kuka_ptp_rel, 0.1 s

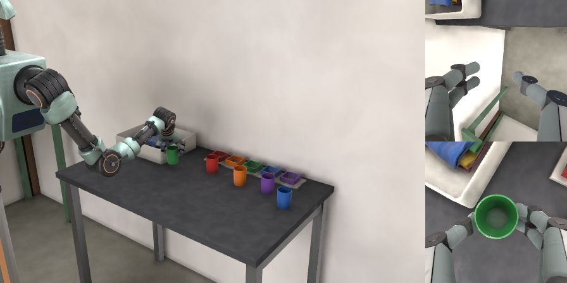R joints 21 7 88 24 -82 60, 629 -218 83, 45 28 -85, 53 -85 0, 45, tips 0 -31 146, 12 32 147, -12 30 146. L joints 0 11 134 13 -103 9, 468 250 168, 50 -5 -86, -87 0 -50, 46, tips 0 32 145, 12 -31 146, -12 -31 147. Torso joints 742. Base. Camera -643 -1411 844, 73 56 -38, 60 -80 -1

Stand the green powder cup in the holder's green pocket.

R: PTP_REL {A1 0.46, A2 0.01, A3 1.52, A4 -0.50, A5 -1.52, A6 1.65}
R: GRIP(30.3)
L: GRIP(45.6)
